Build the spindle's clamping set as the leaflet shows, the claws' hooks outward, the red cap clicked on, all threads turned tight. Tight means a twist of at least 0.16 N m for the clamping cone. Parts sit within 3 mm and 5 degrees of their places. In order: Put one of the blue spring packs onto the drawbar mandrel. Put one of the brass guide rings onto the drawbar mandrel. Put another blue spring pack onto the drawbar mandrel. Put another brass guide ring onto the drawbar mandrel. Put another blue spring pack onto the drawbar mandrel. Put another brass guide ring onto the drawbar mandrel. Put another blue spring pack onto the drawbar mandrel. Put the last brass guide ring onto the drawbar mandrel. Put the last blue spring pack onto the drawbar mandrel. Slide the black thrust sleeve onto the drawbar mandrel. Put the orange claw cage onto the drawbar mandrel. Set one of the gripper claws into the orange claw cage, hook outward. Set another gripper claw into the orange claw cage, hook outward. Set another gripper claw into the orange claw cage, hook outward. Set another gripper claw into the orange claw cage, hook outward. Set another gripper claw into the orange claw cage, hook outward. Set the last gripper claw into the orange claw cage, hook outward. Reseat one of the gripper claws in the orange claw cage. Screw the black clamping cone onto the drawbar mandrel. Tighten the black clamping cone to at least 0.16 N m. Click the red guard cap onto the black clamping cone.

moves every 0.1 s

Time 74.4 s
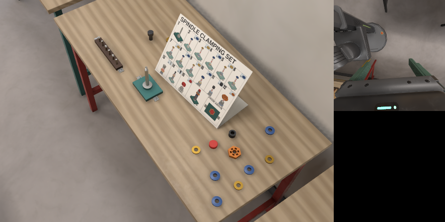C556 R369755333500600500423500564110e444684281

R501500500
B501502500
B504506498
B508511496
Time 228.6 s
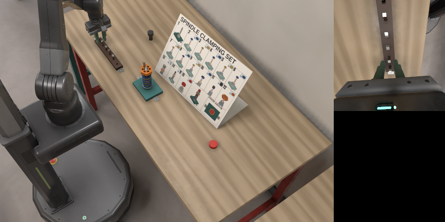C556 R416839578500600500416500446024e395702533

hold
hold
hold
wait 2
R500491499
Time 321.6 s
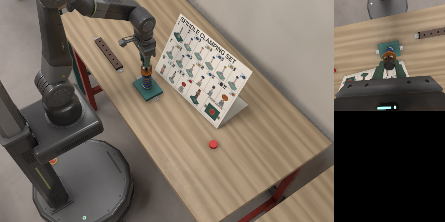C556 R473804512498600500463500593029e408686487

R505500502500555498500
R505500501499555498500
R505500500499555498500
R505500500499555499500
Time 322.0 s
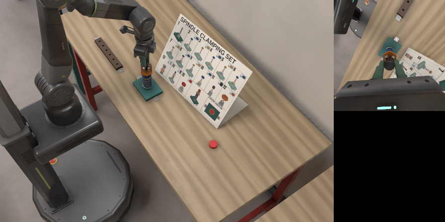C556 R473804513499600500543500590029e408686487

R505500499499555499500
R505500499499555499500
R504500498499555499500
R504500498499555499500
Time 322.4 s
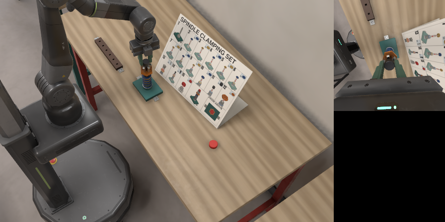C556 R473804513499600501595501530029e408686487

R503500498498555499500
R503500497498555500500
R502499497499555500500
R501499497499548500500
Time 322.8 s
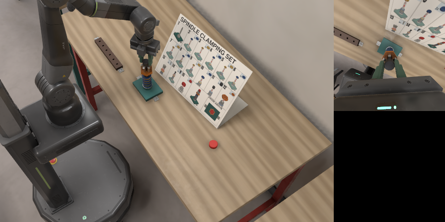C556 R474804513499600501587501451029e408686487

R501499498499528500500
hold
hold
R500500499500500500500
hold
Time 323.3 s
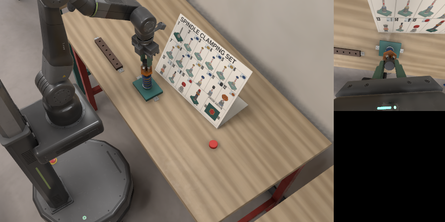C556 R474804513499600501572501430029e408686487

hold
hold
hold
R500500499500500500500
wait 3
R499500500500500500510
R499500500500500500509
hold
hold
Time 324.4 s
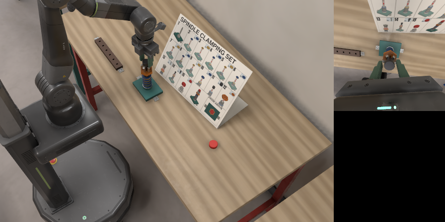C556 R474804513499600501572501430039e408686487

R500499499500491500500
R500499498500470499500
R500499498500453499500
R500499499500446500500
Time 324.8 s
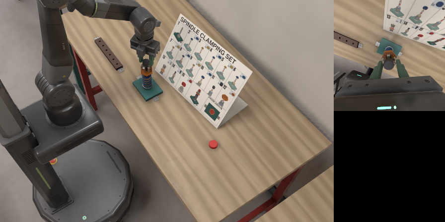C556 R474804513500600500593500463038e408686487

R500500500500445500500
R500500500500445500500
R499500500500446500500
R499499500500446500500
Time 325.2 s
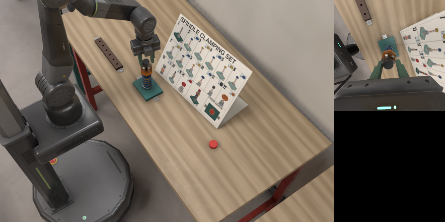C556 R474804513500600500591500542038e408686487

R499499500500446500500
R500500500500445500500
R500500499500445501500
R499500499500446501500
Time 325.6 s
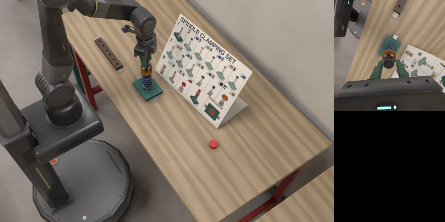C556 R474804513500600500531500595038e408686487

R499500500501446500500
R499499500501445500500
R500499499500445500500
R500500500500446500500
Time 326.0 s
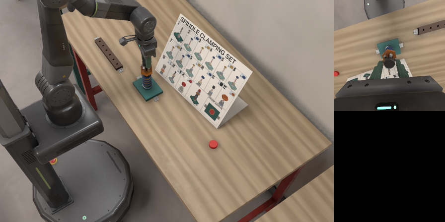C556 R474804513499600500452500588038e408686487

R499500500500446500500
R499499500500446500500
R499499499500454500500
R500500500500474500500
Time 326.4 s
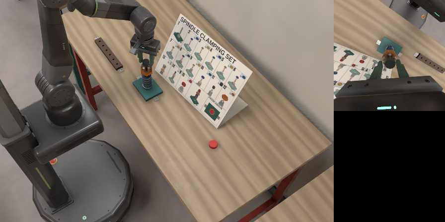C556 R474804513499600500405500531038e408686487

hold
hold
R499499499500501500483
hold
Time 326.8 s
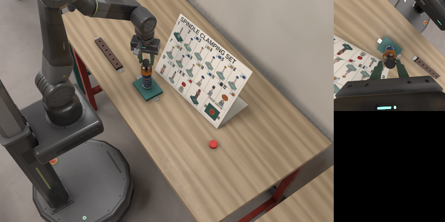C556 R474804513499600500403499524038e408686487

hold
hold
hold
R502500500
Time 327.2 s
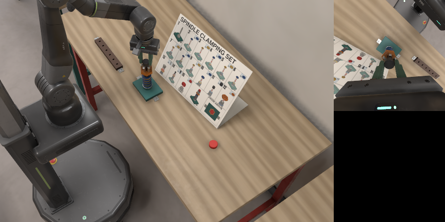C556 R473804513499600500403499524029e408686487

R502500500500507499500
R502500500500525499500
R502500500500541499500
R502500500500548499500
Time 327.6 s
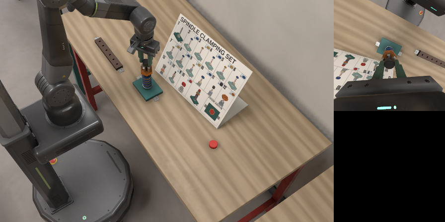C556 R473804513499600500416499554029e408686487

R502500500500549499500
R502500500499549499500
R502500500499549499500
R502500500499549499500
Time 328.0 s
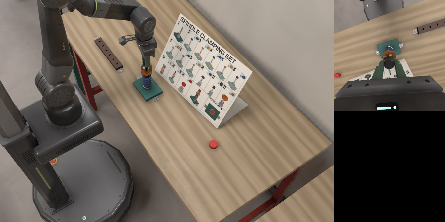C556 R474804513499600500473500596029e408686487

R501500500500549499500
R501500500500549499500
R501500500499549499500
R501500500499549500500
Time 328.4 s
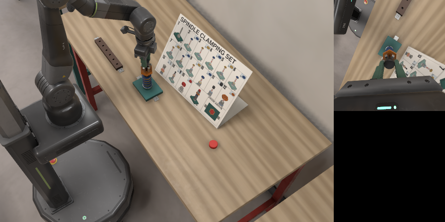C556 R474804513499600500543500590029e408686487

R502500501500546500500
R502500501500538500500
R502500501500532499500
R502500501500529499500
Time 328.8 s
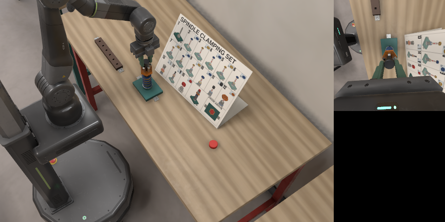C556 R473804512499600500586501552029e408686487

R502500501500528500500
R502500501500529500500
R502500501500529500500
R502500501500529499500
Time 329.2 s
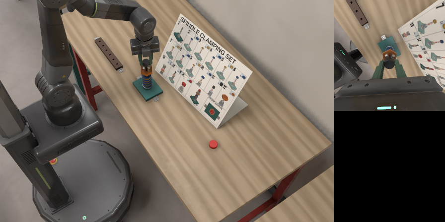C556 R473804512499600500599501513030e408686487

R502500501499529499500
R502500502499529500500
R502500502500525500500
R502500501500515500500
